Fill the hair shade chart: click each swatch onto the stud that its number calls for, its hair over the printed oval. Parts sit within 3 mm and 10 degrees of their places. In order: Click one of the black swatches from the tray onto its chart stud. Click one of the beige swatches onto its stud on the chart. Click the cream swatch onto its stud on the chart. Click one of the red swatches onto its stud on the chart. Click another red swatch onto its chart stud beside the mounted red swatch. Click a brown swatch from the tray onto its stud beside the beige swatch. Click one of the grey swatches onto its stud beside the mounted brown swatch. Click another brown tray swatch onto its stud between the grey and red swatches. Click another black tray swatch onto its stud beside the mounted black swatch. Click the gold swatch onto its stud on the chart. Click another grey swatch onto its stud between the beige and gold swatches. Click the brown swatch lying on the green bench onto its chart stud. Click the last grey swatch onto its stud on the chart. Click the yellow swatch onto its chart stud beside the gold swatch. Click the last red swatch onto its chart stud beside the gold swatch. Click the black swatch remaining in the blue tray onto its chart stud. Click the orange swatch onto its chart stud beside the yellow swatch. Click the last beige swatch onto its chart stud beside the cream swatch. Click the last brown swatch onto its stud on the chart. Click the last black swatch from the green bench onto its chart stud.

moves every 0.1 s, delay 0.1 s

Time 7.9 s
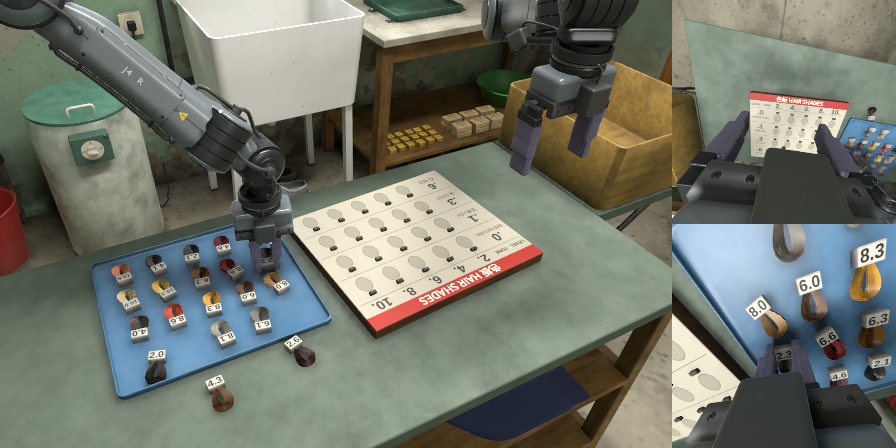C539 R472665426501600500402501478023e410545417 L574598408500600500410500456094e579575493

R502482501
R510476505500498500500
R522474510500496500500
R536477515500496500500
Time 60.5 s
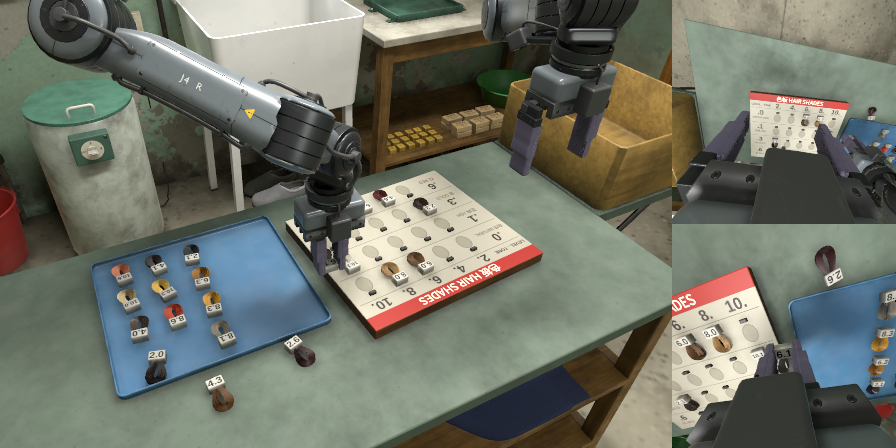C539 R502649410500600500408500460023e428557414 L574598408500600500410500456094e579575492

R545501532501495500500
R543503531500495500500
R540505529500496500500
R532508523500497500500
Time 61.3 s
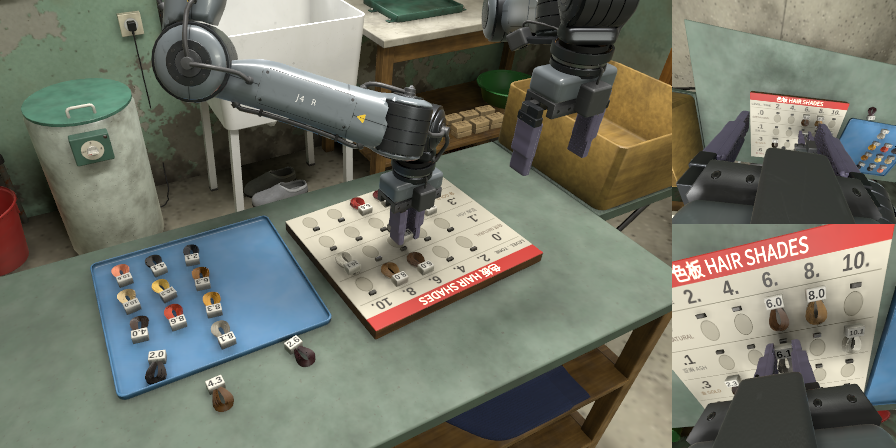C539 R533653432500600500414500449023e456570421 L574598408500600500410500456094e579575493

R499501499
hold
hold
R500504500
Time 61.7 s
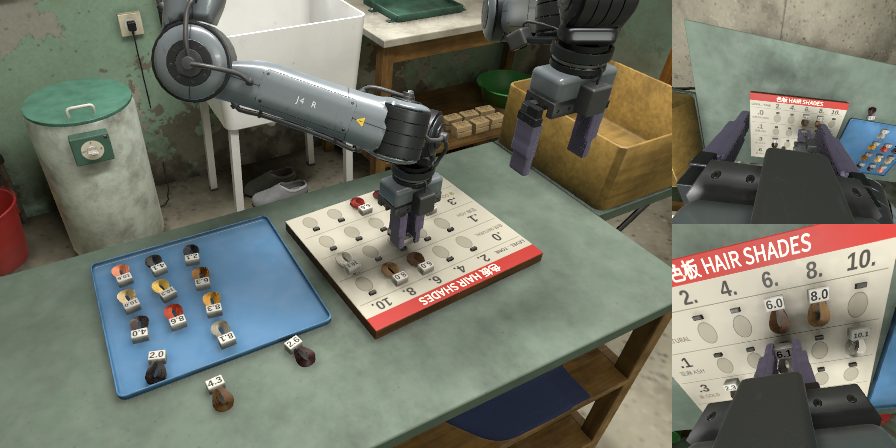C539 R533655432500600500414500449023e456570421 L574598408500600500410500456094e579575493

R500507500
R500507500
R499507501
R497509501e501498495
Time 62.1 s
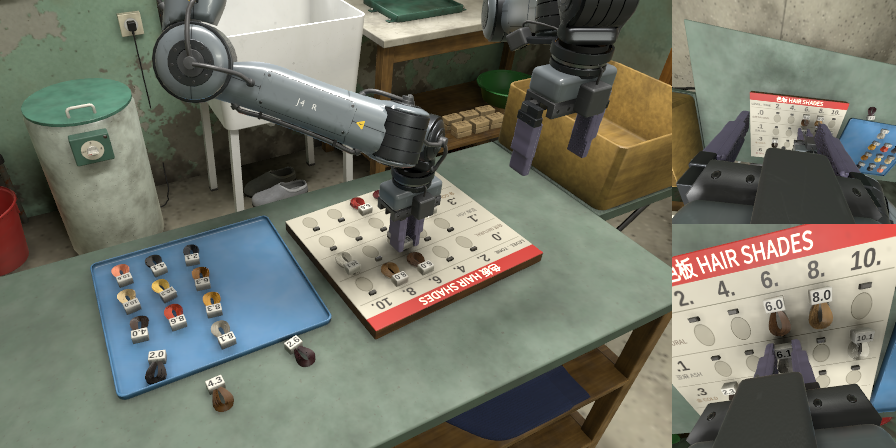C539 R533657432500600500414500449023e456569420 L574598408500600500410500456094e579575493

R496511501
R494511501
R492514501
R491515501
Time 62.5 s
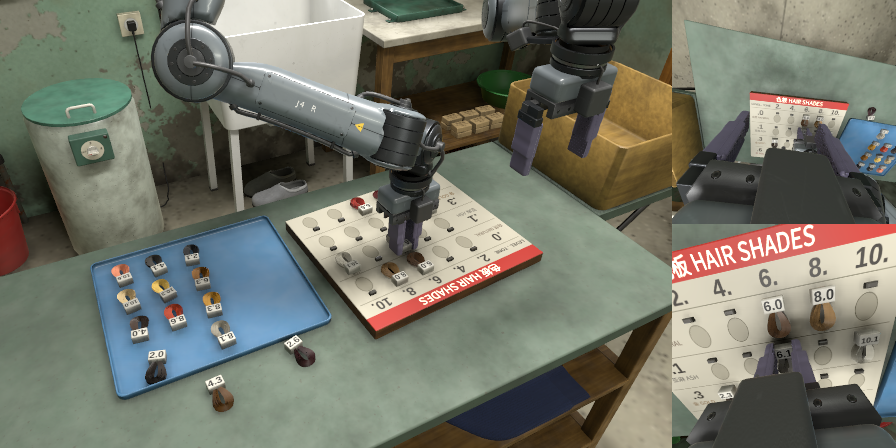C539 R533659432501600500414501449023e456569419 L575598408500600500410500456094e579575493

hold
R494510501
R497505500
R499502500
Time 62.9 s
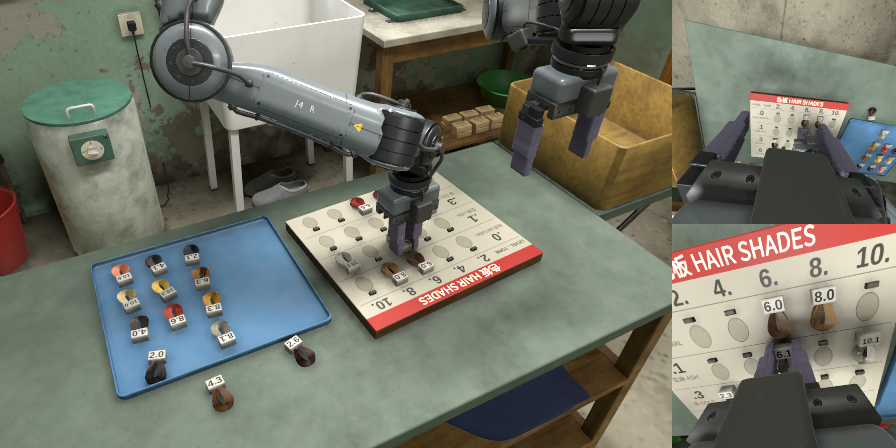C539 R533659432501600500414501449023e456569419 L575599408500600500410500456094e579575493

R500499499
R501499499
hold
hold
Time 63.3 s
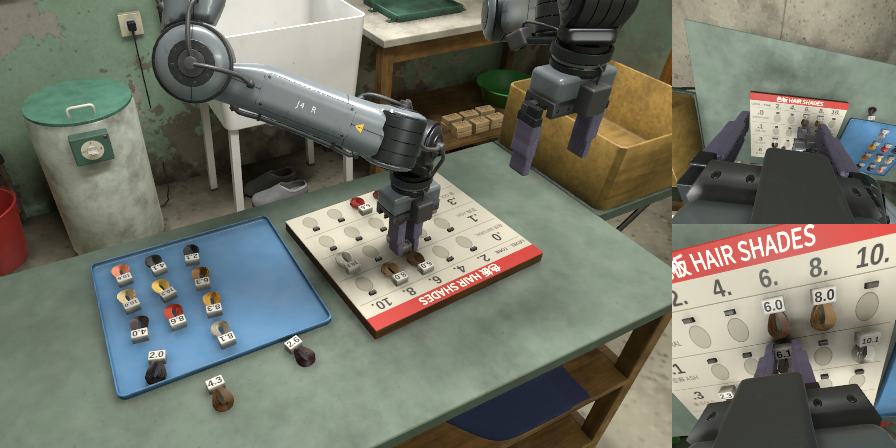C539 R533659432501600500414501449023e456569419 L574598408500600500410500456094e579575492

hold
R501499499500500501515
hold
hold
hold
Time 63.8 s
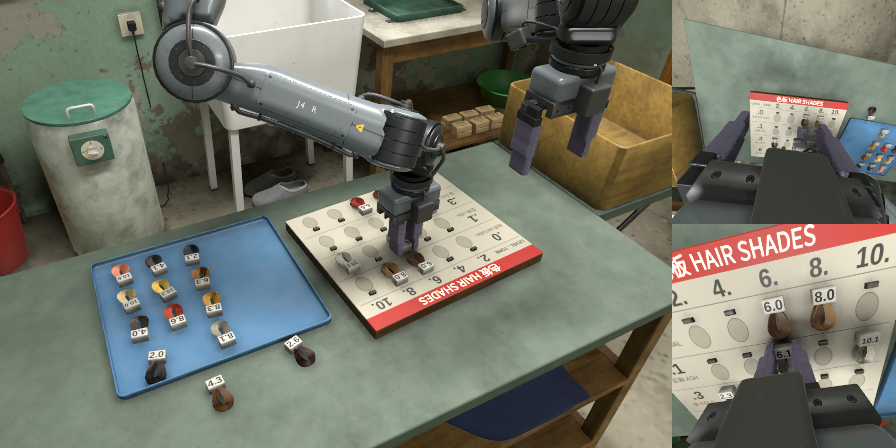C539 R533659432500600500414501449023e457569419 L574598408500600500410500456094e579575492

hold
R499500501
R499496501
R500487501
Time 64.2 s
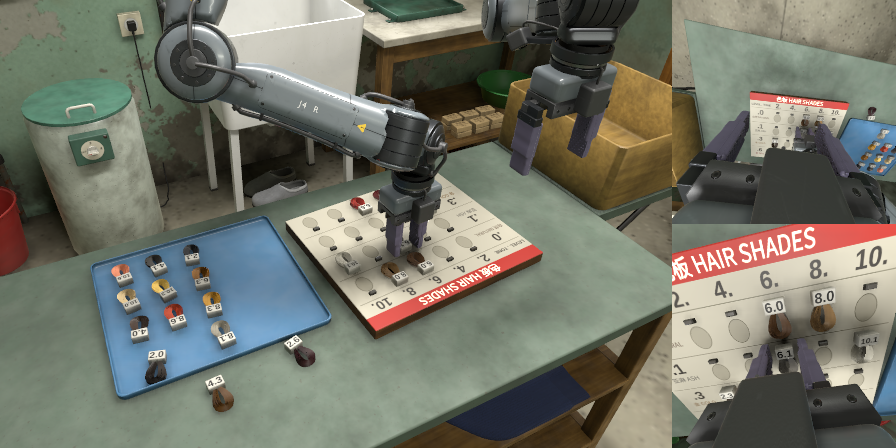C539 R533659432500600500414500449038e457569419 L574598408500600500410500456094e579575493

R492483499
R478485496500501500500e479496499
R464489492500503500500e467491495
R456492490500503500500e459487494
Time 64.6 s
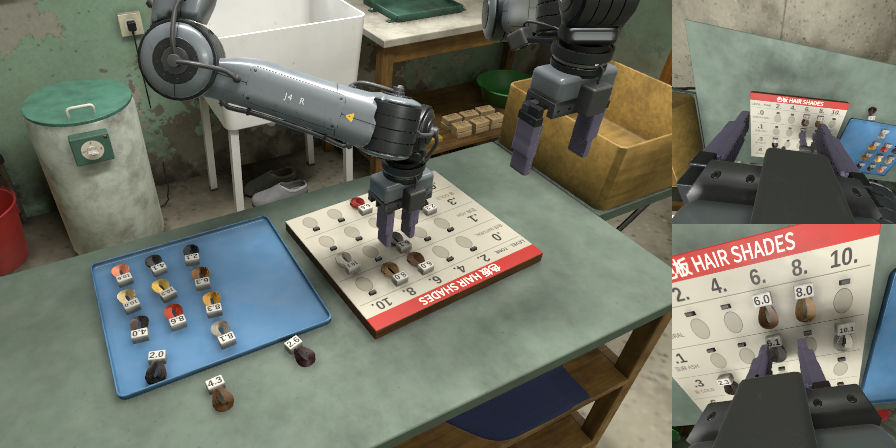C539 R527652431500600500413500450038e452569420 L574598408500600500410500456094e579575493

R453495490500503500500e455483493
R452497489500504500500e455479493
R452499489500504500500e456475493
R452499489500503500500e458472493
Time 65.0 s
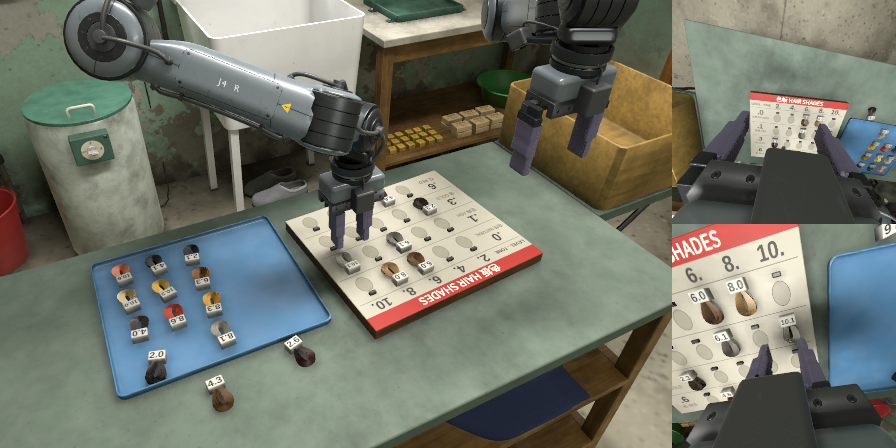C539 R506650426500600500410500455038e433562417 L574598408500600500410500456094e579575493

R452500490500503500500e460470495
R452501490500503500500e463468496
R452501490500503500500
R452501489500503500500
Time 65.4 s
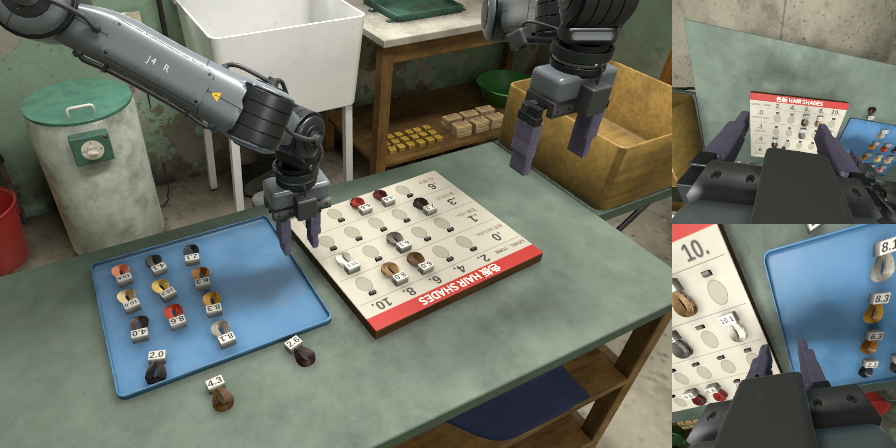C539 R484650421500600500409500460038e415548415 L574598408500600500410500456094e579575493

R451503489500504500500
R452504490500504500500
R453505490500503500500
R455507490500503500500
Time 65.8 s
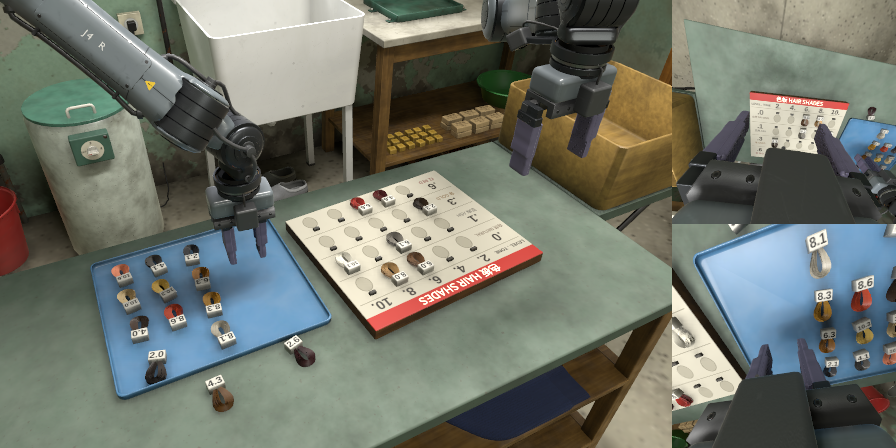C539 R463651417500600500406500465038e403534414 L574598408500600500410500456094e579575493

R461509491500503500500
R471511494500502500500
R482512496
R493512499500501500500
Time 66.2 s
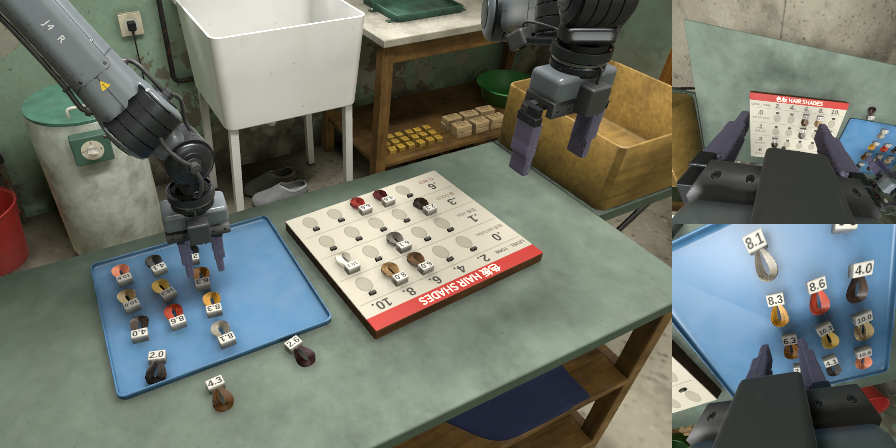C539 R448655413500600500405500468038e398526415 L574598408500600500410500456094e579575493

R499509500
hold
hold
hold
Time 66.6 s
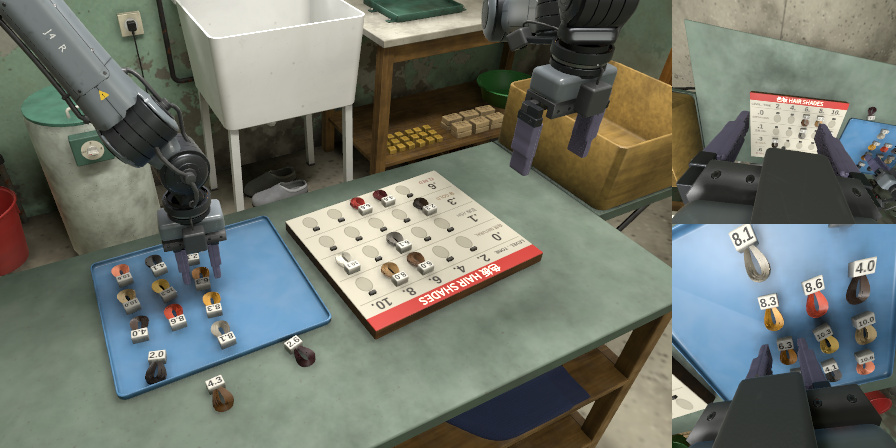C539 R447658413500600500405500469038e399528416 L574598408500600500410500456094e579575493

R499502501
R499506502500499500500
R499512502
R500516501
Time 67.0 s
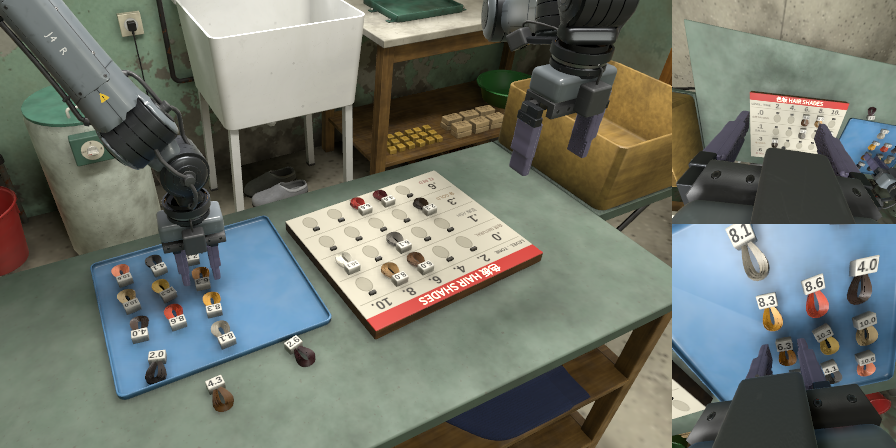C539 R446660413500600500405500468038e399529416 L574598408500600500410500456094e579575493

R500511500
R500504500
hold
R500500500500500500462
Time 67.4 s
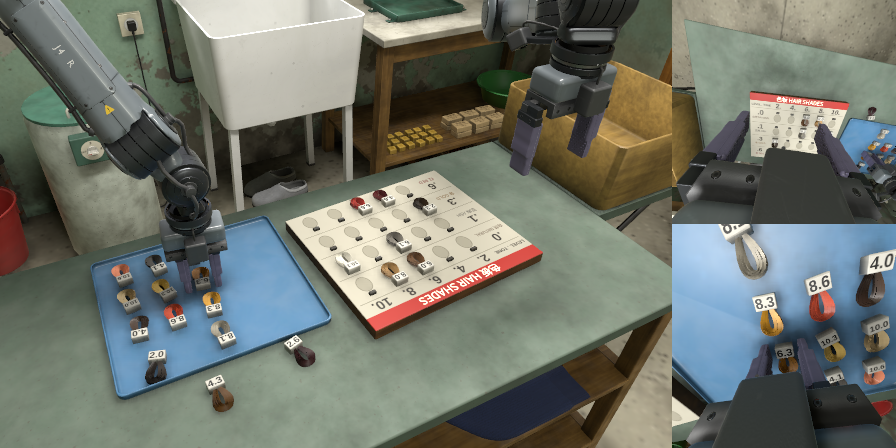C539 R446664413500600500405500468038e400532417 L574598408500600500410500456094e579575493

hold
hold
hold
hold
hold
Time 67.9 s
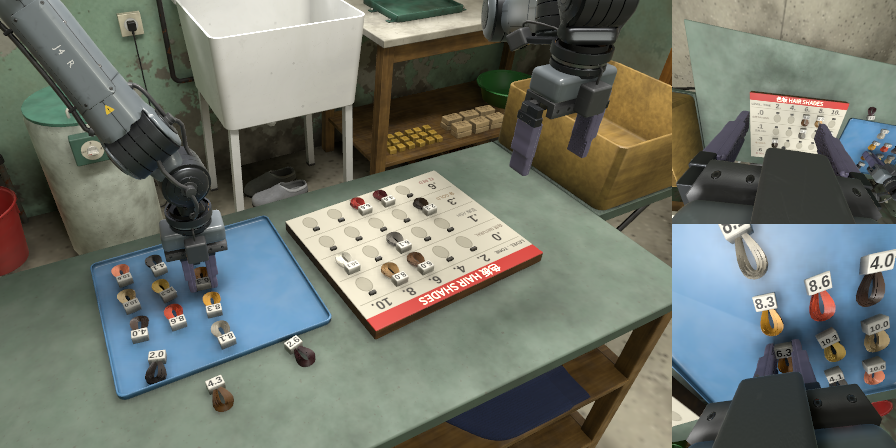C539 R446664413500600500405500468024e400532417 L574598408500600500410500456094e579575493

hold
hold
R500491500
R502482500
R511477504500499500500
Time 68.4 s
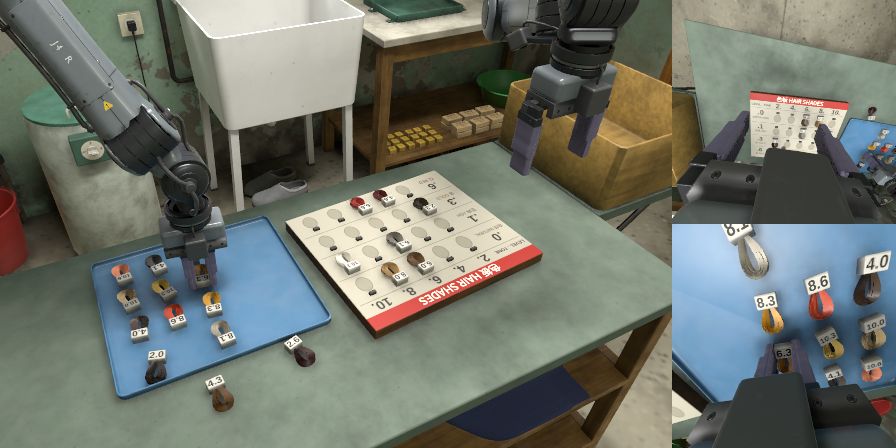C539 R447661413500600500405500468023e400531417 L574598408500600500410500456094e579575493

R524476510500498500500e500494494
R538480516500497500500
R547485519500496500500
R551489521500496500500
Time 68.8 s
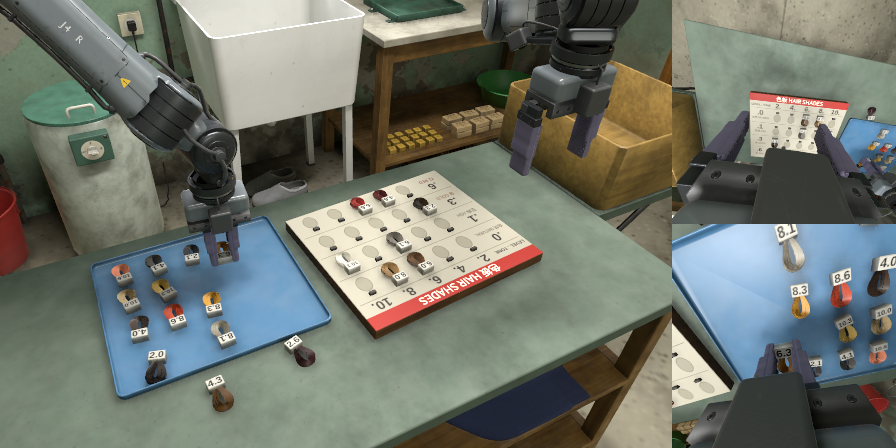C539 R456653417500600500406500465023e399529415 L574598408500600500410500456094e579575493

R551492521500496500500
R551495520500496500500
R552497520500497500500e531537504
R552498521500497500500
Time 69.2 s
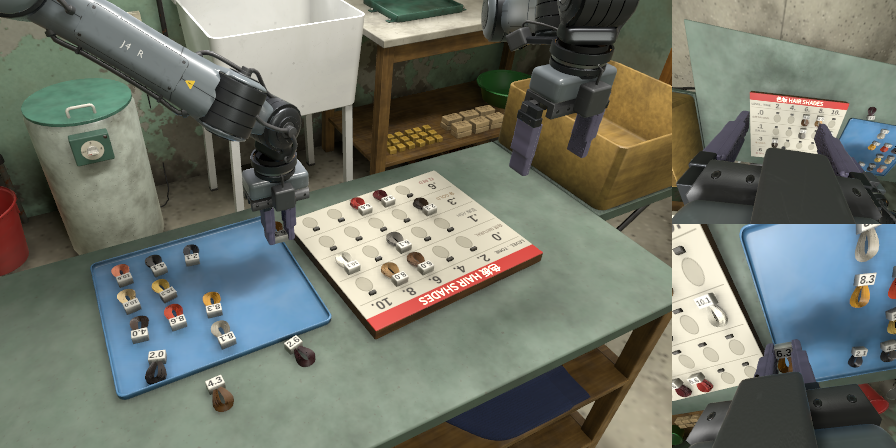C539 R481649428500600500409500459023e408543417 L574598408500600500410500456094e579575493

R551499521500496500500
R551500521500496500500
R550502521500496500500e545533516
R549503520500497501500e546529515
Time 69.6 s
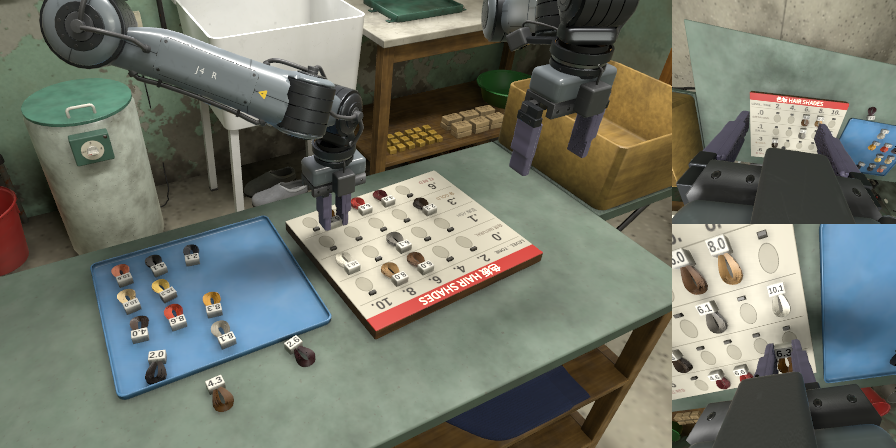C539 R504648437500600500411500454023e425559422 L574598408500600500410500456094e579575493

R546505518500497500500e544523514
R538508515500497500500e536516508
R527511512500498500500e527509502
R514511506e515503496
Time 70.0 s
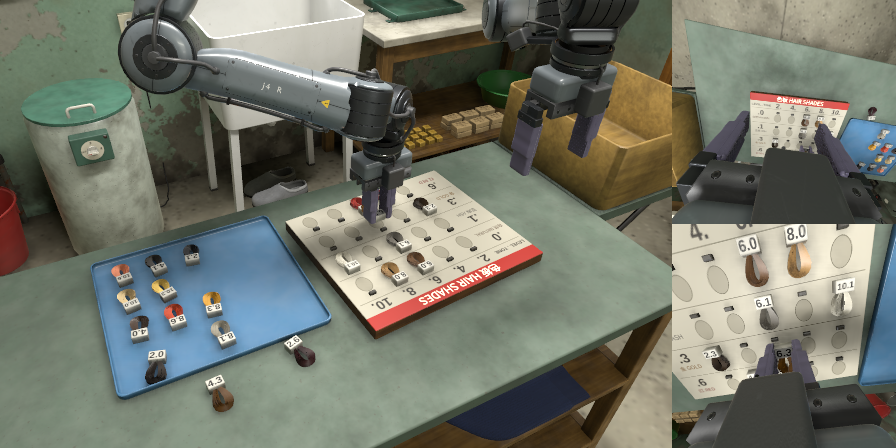C539 R523651445500600500414500450023e443569427 L574598408500600500410500456094e579575493

R504510501
R499506499
R499502500
hold
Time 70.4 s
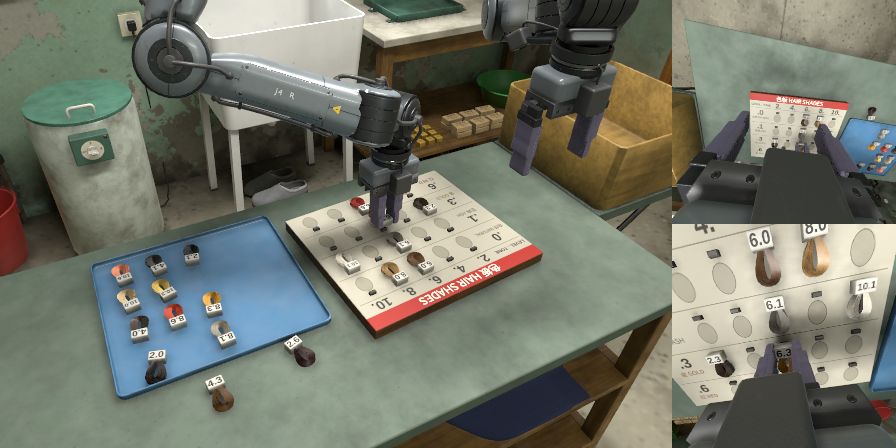C539 R525655445500600500414500450023e448570426 L574598408500600500410500456094e579575493

hold
R499503501
R499507501
R499508501
R499507500
